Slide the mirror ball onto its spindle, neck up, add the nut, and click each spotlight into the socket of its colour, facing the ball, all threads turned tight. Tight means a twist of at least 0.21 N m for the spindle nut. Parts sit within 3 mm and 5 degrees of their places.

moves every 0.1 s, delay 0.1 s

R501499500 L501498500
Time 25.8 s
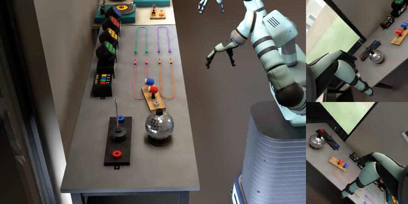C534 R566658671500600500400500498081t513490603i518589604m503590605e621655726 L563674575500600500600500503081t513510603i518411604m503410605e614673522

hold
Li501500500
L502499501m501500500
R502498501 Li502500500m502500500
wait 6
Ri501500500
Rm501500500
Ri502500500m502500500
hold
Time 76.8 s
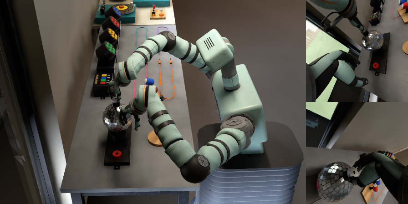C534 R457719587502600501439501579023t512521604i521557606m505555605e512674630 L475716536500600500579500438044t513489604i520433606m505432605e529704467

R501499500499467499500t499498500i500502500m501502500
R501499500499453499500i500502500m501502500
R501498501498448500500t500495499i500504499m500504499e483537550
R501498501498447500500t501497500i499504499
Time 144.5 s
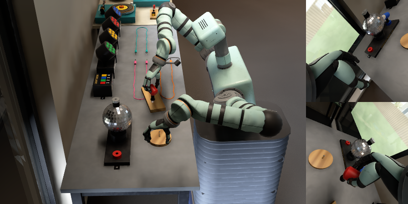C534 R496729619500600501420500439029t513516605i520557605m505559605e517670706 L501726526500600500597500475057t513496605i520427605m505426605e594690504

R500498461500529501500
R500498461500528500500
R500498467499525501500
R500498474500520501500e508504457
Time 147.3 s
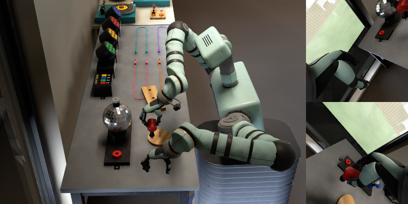C534 R495729555500600500400500499029t513516605i520557605m505559605e525662627 L500726488500600500597500475057t513496605i520427605m505426605e593690466

R472505501
R460509500
R452510501
R449510502
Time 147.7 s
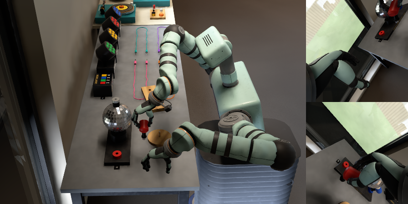C534 R484731555500600500400500499029t513516605i520557605m505559605e519667627 L500726488500600500597500475057t513496605i520427605m505426605e593690466

R450511502
R459515502
R469520501
R482521501
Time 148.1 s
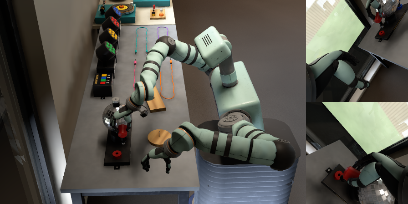C534 R462738555501600500400501499029t513516605i520557605m505559605e511679626 L500726488500600500597500475057t513496605i520427605m505426605e593690466

R493519501
R499514501
R501510501
R501505501
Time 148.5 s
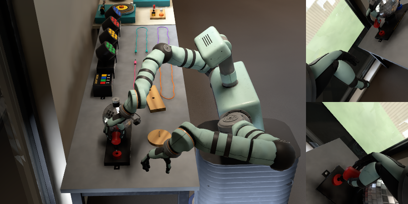C534 R457746555500600500400500499029t513516605i520557605m505559605e508686624 L500726488500600500597500475057t513496605i520427605m505426605e593690466

hold
hold
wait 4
R502497501
hold
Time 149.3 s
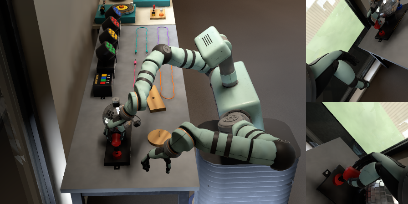C534 R457748555500600500400500499029t513516605i520557605m505559605e508687624 L500726488500600500597500475057t513496605i520427605m505426605e593690466

hold
Rt503525492i498489497m500487495
hold
R500499501
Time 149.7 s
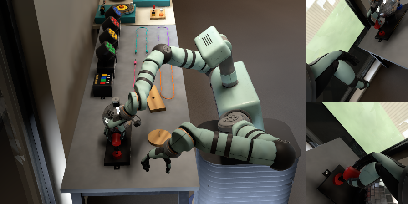C534 R457748555500600500400500499029t513517605i520557605m505559605e508686624 L500726488500600500597500475057t513496605i520427605m505426605e593690466

R500500501
R500501501
R501501501
R501501501
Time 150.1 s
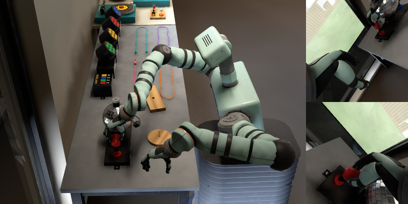C534 R456749555500600500400500499029t513517604i520557605m506559605e508687624 L500726488500600500597500475057t513496605i520427605m505426605e593690466

R501501501
R501501501
R502502501
R502502501
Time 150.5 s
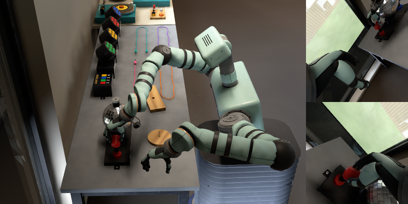C534 R456750555500600500400500499029t513516604i520557605m506559605e507688624 L500726488500600500597500475057t513496605i520427605m505426605e593690466

R501503501
hold
R501503502
hold
hold
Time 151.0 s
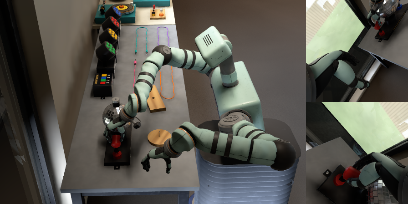C534 R457750555499600500400499499029t513516604i520557605m506559605e507688624 L500726488500600500597500475057t513496605i520427605m505426605e593690466

R501501501t501525493
R501499501
R501497501
R501496502
hold
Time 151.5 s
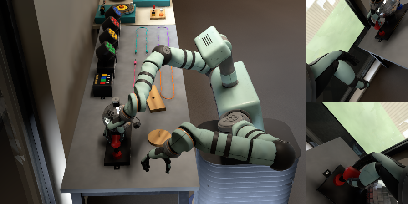C534 R456749555500600500400500499029t513516604i520557605m506559605e507688624 L500726488500600500597500475057t513496605i520427605m505426605e593690466

R502496501
hold
hold
R501499501
R501500500
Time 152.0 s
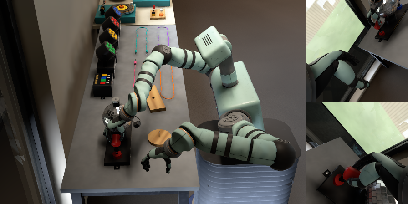C534 R457749555500600500400500499029t513516604i520557605m506559605e508687624 L500726488500600500597500475057t513496605i520427605m505426605e593690466

R501500500
R501500500
R501501501
R501501501
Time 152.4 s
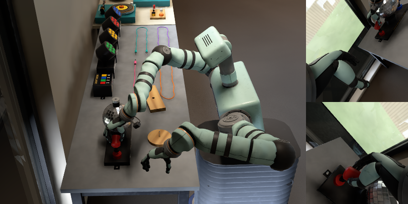C534 R456749555500600500400500499029t513516604i520557605m506559605e507688624 L500726488500600500597500475057t513496605i520427605m505426605e593690466

R501502501
R501502501
hold
hold
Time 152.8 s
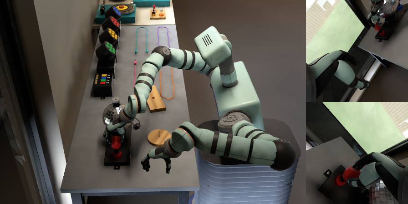C534 R456751555500600500400500499029t513516604i520557605m506559605e507689623 L500726488500600500597500475057t513496605i520427605m505426605e593690466

hold
R501500502499501500500t501528491i499488496m499486494
R501502502t501529491m499485494
R500502502499500499500
R500502502499500499500
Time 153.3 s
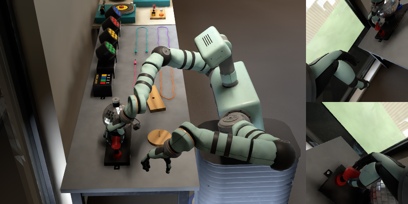C534 R456752555500600499400500499029t512516604i520556605m505559605e507689624 L500726488500600500597500475057t513496605i520427605m505426605e593690466

R501503502
R501504502
R501506502
R501508502
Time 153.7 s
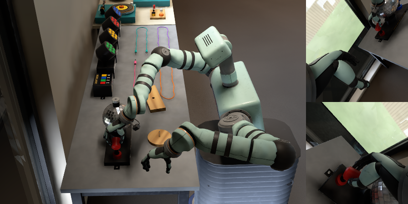C534 R456753555501600498400501500029t512516604i520556605m505559605e506690624 L500726488500600500597500475057t513496605i520427605m505426605e593690466

R501510502
R500512502t504529491i498487496m500486495
R500514501
R501515501
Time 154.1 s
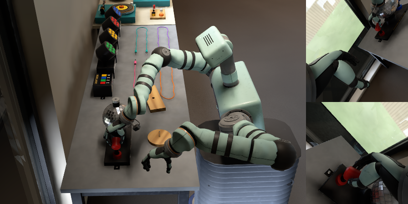C534 R456753555500600498400500500029t512516604i520557605m505559605e506690624 L500726488500600500597500475057t513496605i520427605m505426605e593690466

R501515501
hold
hold
R501511502
R501508502t503528492i498488497m499487496
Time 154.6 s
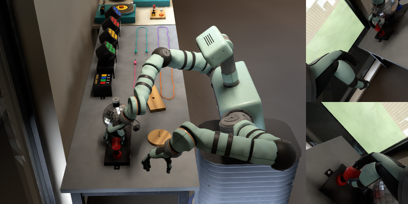C534 R456754555500600498400500500030t512515604i520557605m506559604e506691624 L500726488500600500597500475057t513496605i520427605m505426605e592690466

R501504501e502498498
R501501501
R501499502
R501496502t503527493i498489497m499488496
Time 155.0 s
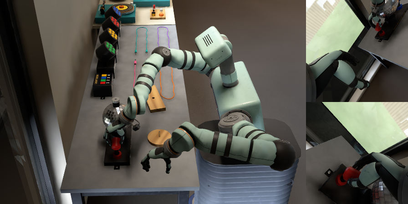C534 R456753555501600498400501499029t512516604i520556605m506558605e507690624 L500726488500600500597500475057t513496605i520427605m505426605e593690466

hold
hold
R501497502
hold
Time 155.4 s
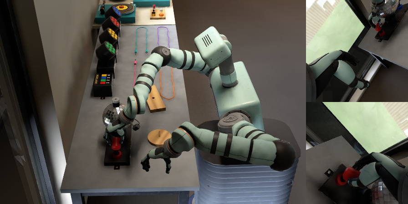C534 R456753555501600498400501499029t512516605i520556605m506559605e507689624 L500726488500600500597500475057t513496605i520427605m505426605e593690466

hold
R501496502t502525492
hold
R501496502
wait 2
Rt501512498i499494499m500493498
R500496502t500499500i500499500m500499500
Ri500501500m500501500
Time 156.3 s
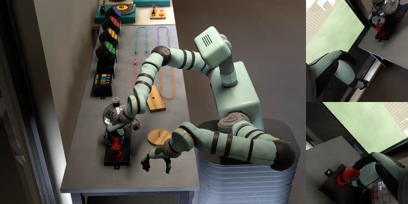C534 R456752555501600498400501499028t513517604i520556605m506559606e507688624 L500726488500600500597500475057t513496605i520427605m505426605e593690466

Rt500498500i500502500m500502500
Rt500498500i500504500m500503500
Rt500497500i500504500m500503500
Rt500493500i500510500m500508500
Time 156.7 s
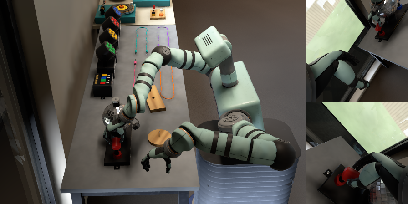C534 R456752555501600498400501500033t513514605i520558605m506561606e507688624 L500726488500600500597500475057t513496605i520427605m505426605e593690466

Rt500489500i500514500m500512500
Rt500492500
hold
Ri500503500
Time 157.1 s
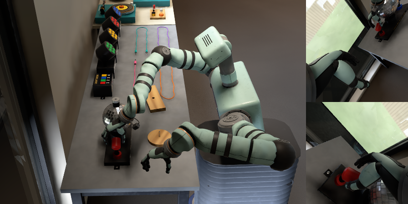C534 R456752555501600498400501500054t513505605i520572605m506572606e507688624 L500726488500600500597500475057t513496605i520427605m505426605e593690466

hold
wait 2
R502493501
R502485501
R503478502
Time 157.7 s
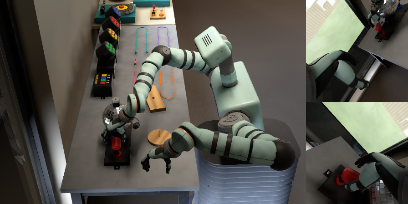C534 R456750555501600498400501499057t513504604i520573605m506574606e507688624 L500726488500600500597500475057t513496605i520427605m505426605e593690466

R506473502
R517473503
R532476505
R542478506
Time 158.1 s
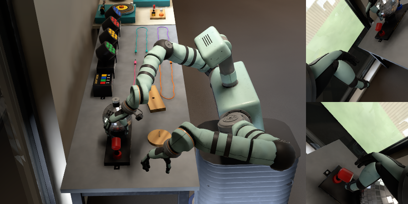C534 R461740556501600498400501499057t513504604i520573605m506574606e509682626 L500726488500600500597500475057t513496605i520427605m505426605e593690466

R546480507
R547482507
R547483507
R543484507
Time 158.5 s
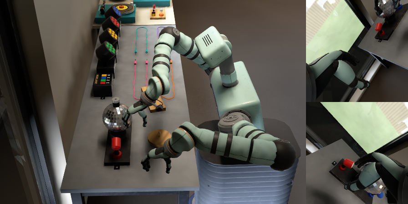C534 R481732558500600498400500499057t513504604i520573605m506574606e516669631 L500726488500600500597500475057t513496605i520427605m505426605e593690466

R536486506
R524491504
R511495503
hold
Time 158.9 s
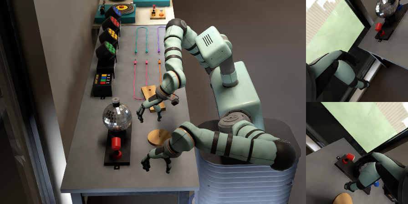C534 R494727560500600498400500499057t513504604i520573605m506574606e523661633 L500726488500600500597500475057t513496605i520427605m505426605e593690466

hold
hold
hold
hold
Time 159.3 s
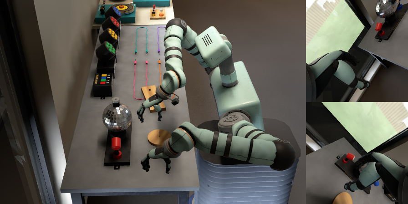C534 R494727560501600498400501500057t513504604i520573605m506574606e524661633 L500726488500600500597500475057t513496605i520427605m505426605e593690466

hold
hold
hold
hold
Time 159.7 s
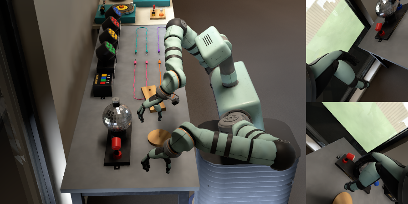C534 R494727560501600498400501499057t513504604i520573605m506574606e524661633 L500726488500600500597500475057t513496605i520427605m505426605e593690466

hold
hold
hold
hold
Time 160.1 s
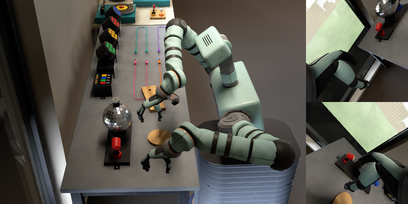C534 R494727560501600498400501499057t513504604i520573605m506574606e524661633 L500726488500600500597500475057t513496605i520427605m505426605e593690466

done
